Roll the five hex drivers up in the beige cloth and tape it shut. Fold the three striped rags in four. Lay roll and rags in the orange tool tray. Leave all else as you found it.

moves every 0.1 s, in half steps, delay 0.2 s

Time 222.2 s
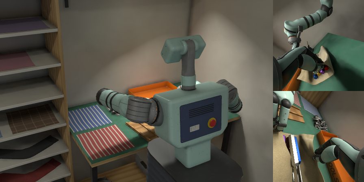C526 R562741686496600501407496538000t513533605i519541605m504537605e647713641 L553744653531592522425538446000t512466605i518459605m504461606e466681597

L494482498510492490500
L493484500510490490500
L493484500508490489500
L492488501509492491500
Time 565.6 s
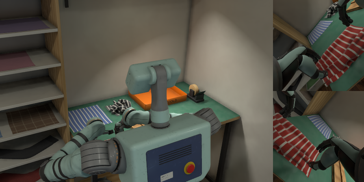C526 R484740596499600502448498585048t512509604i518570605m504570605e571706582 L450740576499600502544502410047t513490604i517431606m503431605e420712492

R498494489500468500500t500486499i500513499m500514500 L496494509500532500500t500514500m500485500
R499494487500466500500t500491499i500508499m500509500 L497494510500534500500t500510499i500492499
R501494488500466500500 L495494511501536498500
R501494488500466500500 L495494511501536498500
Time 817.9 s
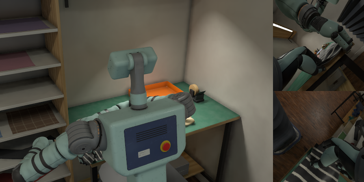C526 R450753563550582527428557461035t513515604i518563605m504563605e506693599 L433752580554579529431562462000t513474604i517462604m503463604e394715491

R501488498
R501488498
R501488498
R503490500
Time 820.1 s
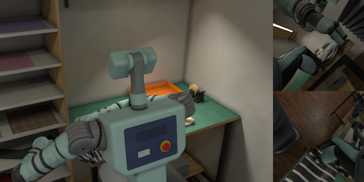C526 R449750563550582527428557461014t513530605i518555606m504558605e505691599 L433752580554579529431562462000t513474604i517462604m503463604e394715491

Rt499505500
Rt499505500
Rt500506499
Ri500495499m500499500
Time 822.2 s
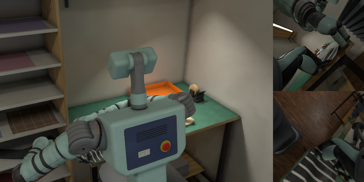C526 R448751562551582527428558461000t513541603i518552605m504554604e504692597 L433752580554579529431562462000t513474604i517462604m503463604e394715491

hold
R501498498t502513494
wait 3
R503494500498500503500 L503492500
R504490501e510508507 L504488501500500503500
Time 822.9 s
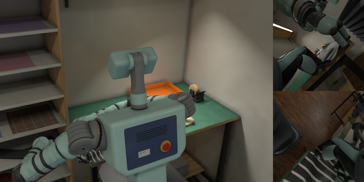C526 R447751562551582527428558461000t513542603i517552606m504554604e503692597 L433752580554579529431562462000t513474604i517462604m503463604e394715491

R508484503497500505500 L508480503499500504500
R509478504494500508500 L512472504498500503500
R513472506494500513500 L517466507497502505500
R517468510492500514500 L521466508498502506500
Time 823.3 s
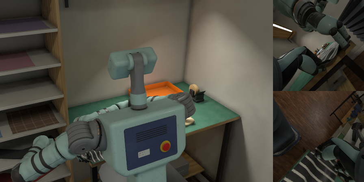C526 R448750562548584526427555460000t512542603i517552606m504553604e505693599 L433750581553580529430561462000t513474604i517462604m503463604e393714491

R527464514491500516500 L528460512498500506500
R533460516490500517500 L533456516495500507500
R536456518490500517500 L538452519495500507500
R539452521490500517500 L542448520497500508500
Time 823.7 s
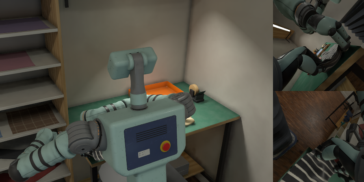C526 R452743564537591520420542457000t512542603i517552606m504553604e516692608 L438741583549583527427556461000t513474604i517462604m503463604e390709494

R542450520490500517500 L544444521498500506500
R544446521488500516500 L545442522497500505500
R544444524488500516500 L545442522497500505500
R545444522491500516500e571498521 L545442522499500504500
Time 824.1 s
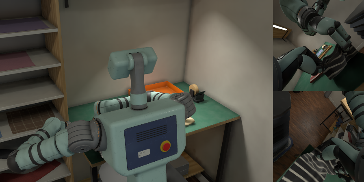C526 R460732569523596513415527454000t512542603i517552606m504553604e531691616 L447730588545586524424551459000t513474604i517462604m503463604e387703502

R545444522491500516500 L545442522499500504500
R544442521490500517500 L545440522498500503500
R539442521489500519500 L542440520498500503500
R538442519487500518500 L539438518498500503500
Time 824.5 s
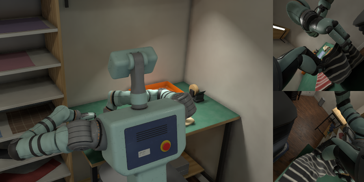C526 R469720574510599506413512453000t512542603i517552606m504553604e547689621 L456718593542588523422548458000t513474604i517462604m503463604e386695513

R536440518486500520500 L534438517498500503500
R533440516488500521500 L534438517499500504500
R531440515489500519500 L534438514499500504500
R528438512490500517500e550498496 L530436514498500503500
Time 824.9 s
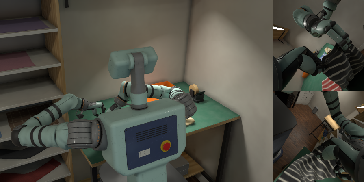C526 R476707578494600497412493452000t512542603i517552606m504553604e562688622 L464705598539590521421544457000t513474604i517462604m503463604e387685523

R522438511492500514500 L522436511498500503500
R514438508494498508500 L515436506499500504500
R508438503t502512495 L510438503498500506500
R504442501 L504442501497500505500
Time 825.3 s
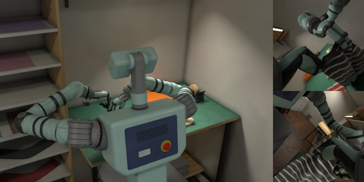C526 R482694581482598491414480453000t512542603i517552606m504553604e571684622 L470691601536591519420541457000t513474604i517462604m503463604e389675531

R501454498 L503454500
R501470498 L504470498499500502500
R501484498 L502484497
L501492498
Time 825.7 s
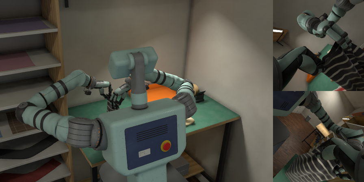C526 R482683581482598490414479453000t512542603i517552606m504553604e570676623 L471681601533593518418538456000t513474604i517462604m503463604e390667533

hold
hold
hold
hold
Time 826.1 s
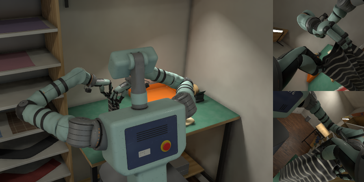C526 R483682581482598490414479453000t512542603i517552606m504553604e570676623 L471680601533593517418537456000t513474604i517462604m503463604e390667534

L500498497
R500498497 L498500496
hold
hold
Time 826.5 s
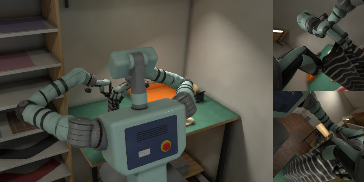C526 R483683581482598490414479453000t512542603i517552606m504553604e570676623 L471680601533593517418537456000t513474604i517462604m503463604e390667533

R500496497
hold
hold
hold
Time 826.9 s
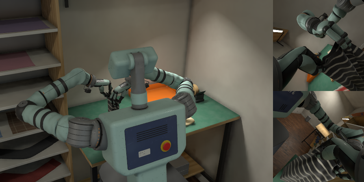C526 R482682581482598490414479453000t512542603i517552606m504553604e570676623 L471680601533593517418537456000t513474604i517462604m503463604e390667533

hold
hold
hold
hold
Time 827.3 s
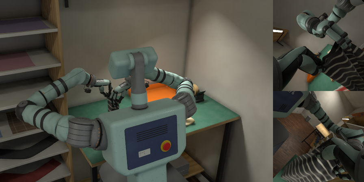C526 R482682581482598490414479453000t512542603i517552606m504553604e570676623 L471680601533593517418537456000t513474604i517462604m503463604e390667533

hold
hold
hold
hold
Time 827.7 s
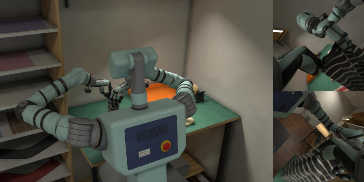C526 R482682581482598490414479453000t512542603i517552606m504553604e570676623 L471680601533593517418537456000t513474604i517462604m503463604e390667533

hold
hold
hold
hold
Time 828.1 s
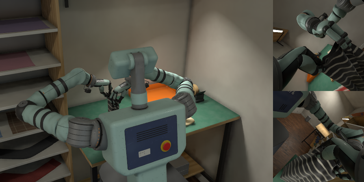C526 R482682581482598490414479453000t512542603i517552606m504553604e570676623 L471680601533593517418537456000t513474604i517462604m503463604e390667533

hold
hold
hold
hold
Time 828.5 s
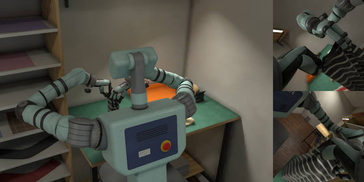C526 R482682581482598490414479453000t512542603i517552606m504553604e570676623 L471680601533593517418537456000t513474604i517462604m503463604e390667533

hold
hold
hold
hold
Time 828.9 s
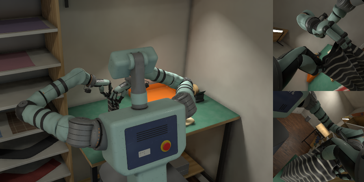C526 R482682581482598490414479453000t512542603i517552606m504553604e570676623 L471680601533593517418537456000t513474604i517462604m503463604e390667533

hold
hold
hold
R489498492 L489496492
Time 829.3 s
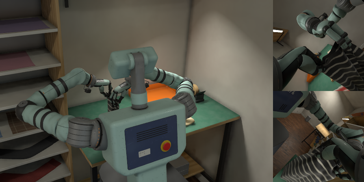C526 R482682581482598490414479453000t512542603i517552606m504553604e570676623 L471680601533593517418537456000t513474604i517462604m503463604e390667533

R476498485 L476496485
R459498476 L459496476
R443496467500502500500 L444498468
R433496463e416502502 L436498462
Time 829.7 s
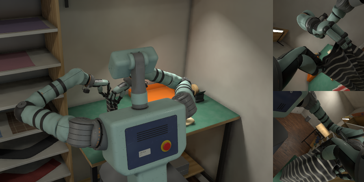C526 R479683579482598490414479453000t512542603i517552606m504553604e563675624 L467680599533593518418537456000t513474604i517462604m503463604e387668528

R432496461 L433498463
R433496463 L433498463
R437496465 L437498465
R443498467 L443500467
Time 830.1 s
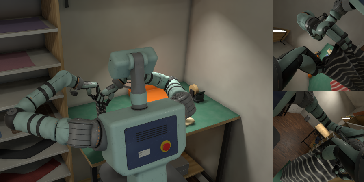C526 R464683572482598490414480453000t512542603i517552606m504553604e544674624 L453680592533593518419538456000t513474604i517462604m503463604e381669515

R449500469 L449502471e489496453
R454502472 L455502473
R459504476 L459504476
R463506476 L462506478
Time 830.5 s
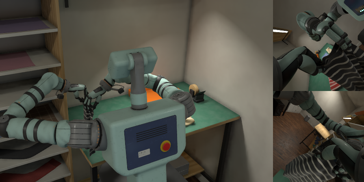C526 R451683565483598490414480453000t512542603i517552606m504553604e531673621 L440681585533593518418538456000t513474604i517462604m503463604e379668503

R468510480 L466508479500500503500
R476514485 L476516485
R485522490e485528487 L487524491499500502500
R495530494 L495530494498500503500
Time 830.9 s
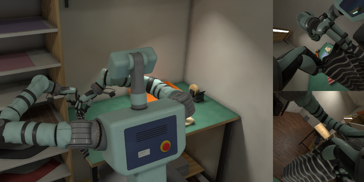C526 R442686560482598490414480453000t512542603i517552606m504553604e524674617 L431683580532593518418537456000t513474604i517462604m503463604e378669496

R500534497 L500532497498500503500
R504534501 L504534501498500503500
R509532501 L510532503499500504500
R518526506 L520526507498500506500
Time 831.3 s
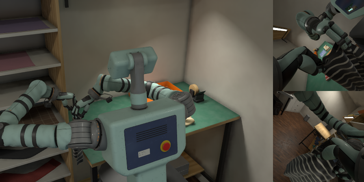C526 R440693559482598490414479453000t512542603i517552606m504553604e524681616 L429690579531594517418535456000t513474604i517462604m503463604e378672495

R528520512 L530520514495500507500
R536514518 L539514518495500507500
R539512521 L542512520497500508500
R542512520 L542512520497500508500
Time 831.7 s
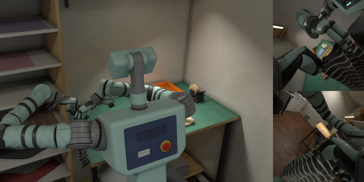C526 R444699561482598490414479453000t512542603i517552606m504553604e528685617 L433696581528595515417532455000t513474604i517462604m503463604e378674498

R541512519 L542512520497498508500
R541514519500500500500 L544514521497498508500
R541518519e549526503 L542516520497500508500
R538522519499500502500 L542518520496500509500
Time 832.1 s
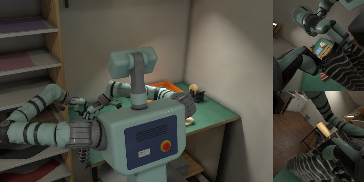C526 R452702566481598490414479454000t512542603i517552606m504553604e538688619 L441700586522597512415526454000t513474604i517462604m503463604e380675507

R538522519499500504500 L542522520495500511500
R539524518499500504500 L542524520494500513500
R539526518498500503500 L542524520494500513500
R539526518498500503500 L541526519495500511500
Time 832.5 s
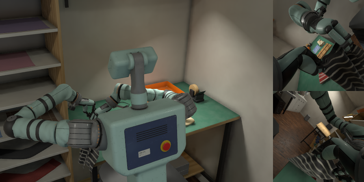C526 R461708571479597489415476454000t512542603i517552606m504553604e552695619 L451706591515599508413517453000t513474604i517462604m503464604e384676521

R536526518498500503500 L541526519496500512500
R534526517498500503500 L539526518496500512500
R534528517498500503500 L537526517495500511500
R533530516498500503500 L534528517494500513500
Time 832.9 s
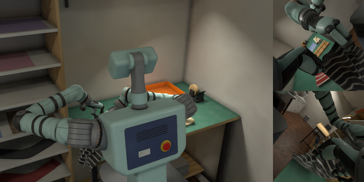C526 R469714575476596487415473454000t512542603i517552606m504553604e565700617 L460712596505600503412506453000t513474604i517462604m503464604e390676532

R530530514498500503500 L533530516494500513500
R528530512497500505500 L531532515494500513500
R528530512498500506500e546524474 L530532514495500514500
R528532512499500504500e542522471 L530532514496500512500
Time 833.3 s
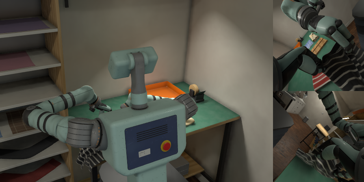C526 R476721579473595485416469455000t512542603i517552606m504553604e577704612 L467720600496600498412496453000t513474604i517462604m503464604e397677541

R528532512498500503500e540516474 L532532513495500511500
R528530512497500505500 L530530514495500511500
R525528513 L526528511495500511500
R519520508500500503500 L521520508496498509500
